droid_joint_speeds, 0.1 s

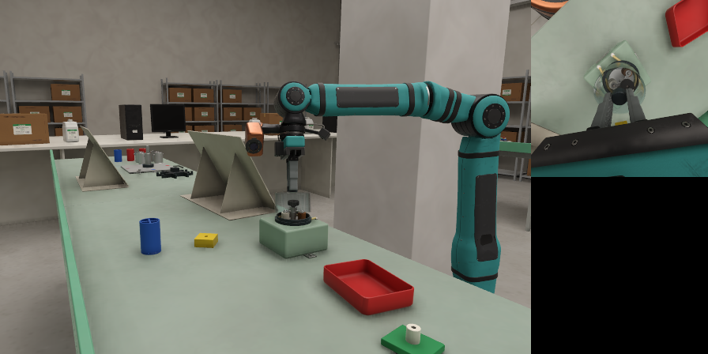R joints 14 -2 92 14 87 4, 641 -89 1055, 9 22 -97, 30 92 24, 24. Camera 1079 773 1248, -38 -91 -17, -92 39 0

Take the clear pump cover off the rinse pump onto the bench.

[-0.03, 0.01, -0.29, -0.10, 0.24, 0.26, 1.00]
